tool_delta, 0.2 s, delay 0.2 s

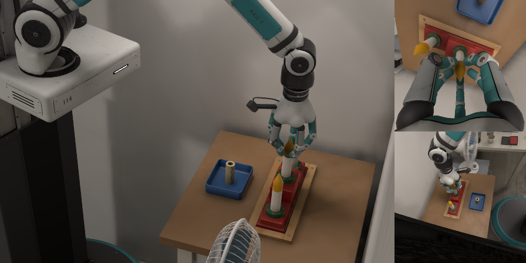R 242 958 1297, 0 100 0, 82 0 58, 31, tips 0 -23 146, 22 -7 146, 14 19 146, -14 19 147, -22 -7 147. Camera 1125, 1 58 82, 100 -2 0

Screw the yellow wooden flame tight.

R499500500500500402500t500501500i500500500m499499500r500500500l500500500
